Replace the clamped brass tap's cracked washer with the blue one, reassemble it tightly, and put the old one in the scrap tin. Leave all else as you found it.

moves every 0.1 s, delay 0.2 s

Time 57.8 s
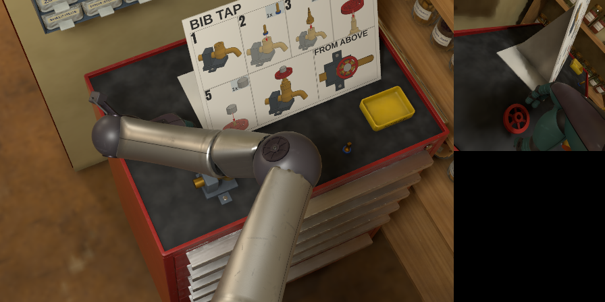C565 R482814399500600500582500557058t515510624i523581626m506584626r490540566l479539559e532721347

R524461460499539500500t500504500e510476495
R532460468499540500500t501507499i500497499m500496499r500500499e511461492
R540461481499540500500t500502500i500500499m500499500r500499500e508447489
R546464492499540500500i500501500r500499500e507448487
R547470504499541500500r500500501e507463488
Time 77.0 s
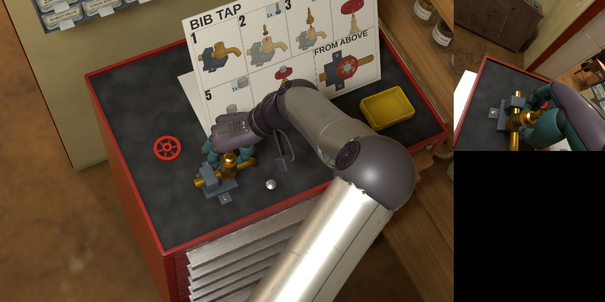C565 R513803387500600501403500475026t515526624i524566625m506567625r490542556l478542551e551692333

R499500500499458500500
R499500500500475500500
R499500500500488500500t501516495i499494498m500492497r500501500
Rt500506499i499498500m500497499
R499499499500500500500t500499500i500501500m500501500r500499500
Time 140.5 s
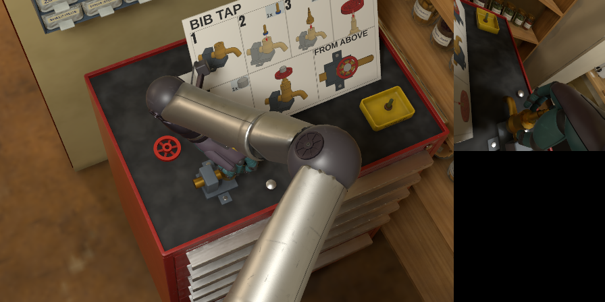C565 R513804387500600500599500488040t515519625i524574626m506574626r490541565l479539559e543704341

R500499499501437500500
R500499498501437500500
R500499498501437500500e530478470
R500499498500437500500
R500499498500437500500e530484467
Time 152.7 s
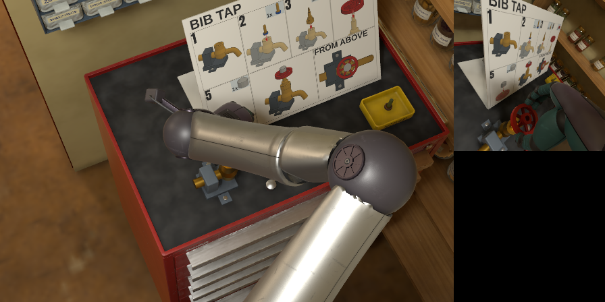C565 R512783388500600500566500575050t515515624i524580626m506580625r490543556l478542551e549675323

R501504498
hold
hold
hold
R500500499
R500501499
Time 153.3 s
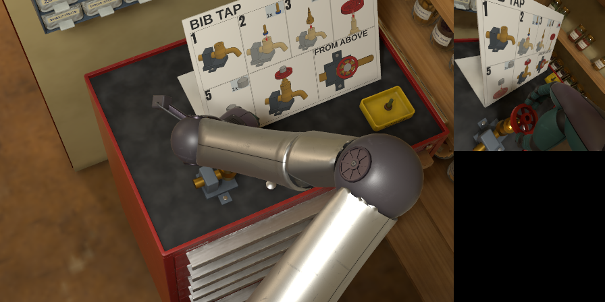C565 R513785387500600500566500575050t515515624i524580626m506580625r490543556l478542551e550675323

R500504499
R500507499
R500509498
R500509499
R500507499
R500505499
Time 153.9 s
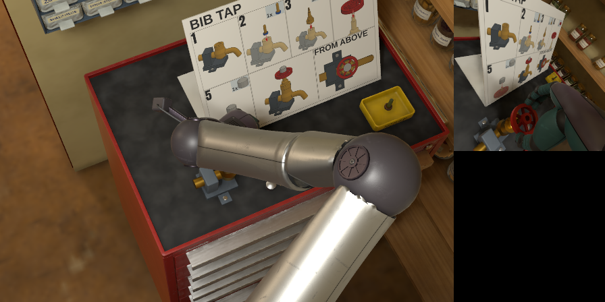C565 R513788387500600500566500575050t515515624i524580626m506580625r490543556l478542551e550678325

hold
hold
hold
R500500499
R500501499
R500503499
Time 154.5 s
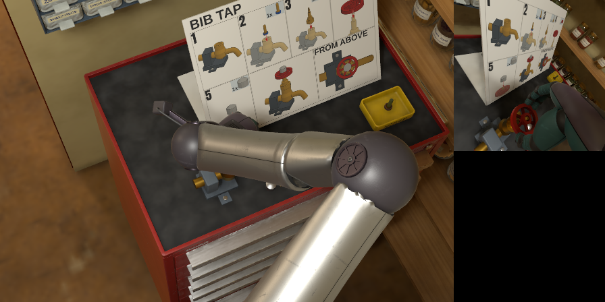C565 R513790387500600500566500575050t515515624i524579626m506580625r490543556l478542551e550679326

R500504499
R500504499
R500503499t500517497i499491499m500491498
Rt500506500i500497500m500497500
R500500498500499500500t500499500i500501500m500501500
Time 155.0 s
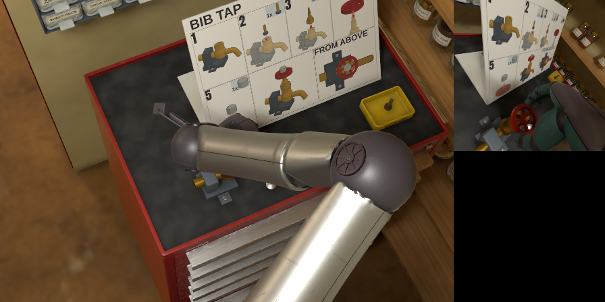C565 R513791387500600500566500575050t515514624i524579625m506580625r490543556l478542551e550680327

Rt500497500i500503500m500503500
Rt500496500i500505500m500505500
Rt500492500i500508500m500508500r500498504l500499504
Rt500494500i500506500m500505500l500499503
Ri500503500r500498507l501498506
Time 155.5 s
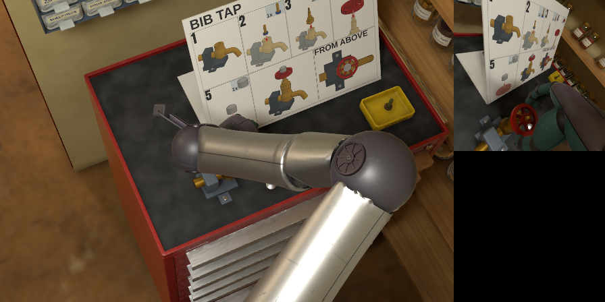C565 R513792387500600500565500576061t515509624i524585626m506585626r490543556l478541551e550680326

Rr500500504l500499503
R500495499r500500502l500500503
R500491499r500500502l500500502
R504489497r500500502
R509491494500499500500t500506500i499495500m500494500r500499503l501499502
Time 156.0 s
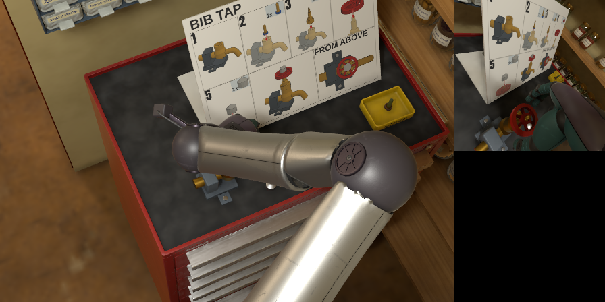C565 R513790387500600500565500576068t515505624i524588626m506588626r490541563l478540557e550679326

R518501488500497500500t500512500i499489500m500488500
R527513484500496500500t500512500i500489500m500488500e519503486
R534529482500495500500t500511500i500489500m500493500r500500501e525515489
R537541484500494500500t500503500i500495500m500494500e528525493
R534546488500494500500t500502500i500496500e525531497
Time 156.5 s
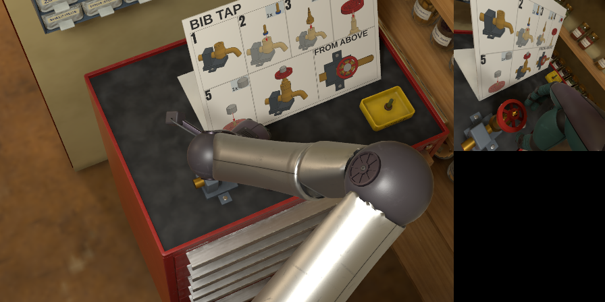C565 R522793382500600500562500579044t515518624i524576626m506576626r490540566l479539559e556678321

R529544494500495500500t500499500m500499500e521532500
R520534498500496500500t501506499i500495499m500497499r500500499e515527501
R513523500t500502500i500499500m500500499r501500500
R507512500t500506499i500497499m500496499r500500499
Rt500499500i500502500m500501500r500500501
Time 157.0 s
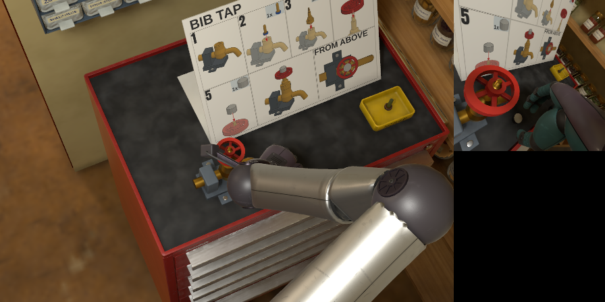C565 R534810380500600499556501583034t515522624i524570625m506571625r490540566l479539559e565691320

hold
hold
hold
R500502500
R501506502
R502512503
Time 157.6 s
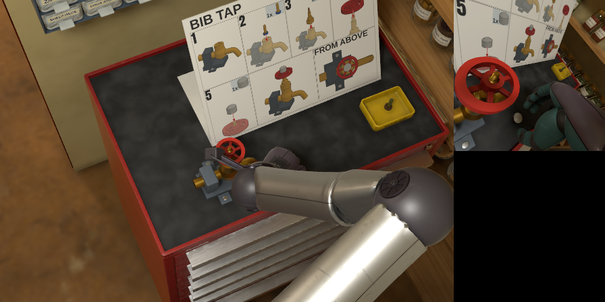C565 R535812380500600500556500583036t515522624i524572625m506572625r490540566l479539559e565692321

R502517504t500504500i500496500m500496500
R502520503
R501519502t500504500i500496500m500496500
R501514501t500503500i500496500m500496500
R500509500t500503500i500496500m500496500
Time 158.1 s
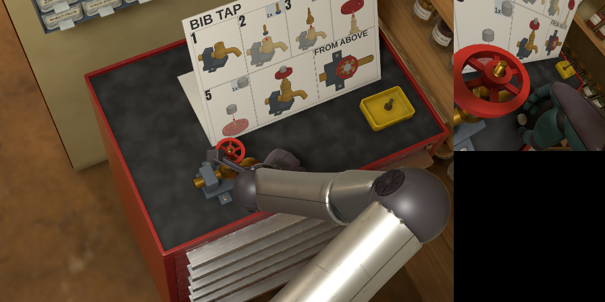C565 R536819382500600499556501583028t515525624i524568625m506568625r490540566l479539559e565698323

R500504499501499500500t500503500i500496500m500496500
Rt500503500i500496500m500496500
Rt500503500i500496500m500496500
Rt500503500i500496500m500496500
Rt500499500i500495500m500495500
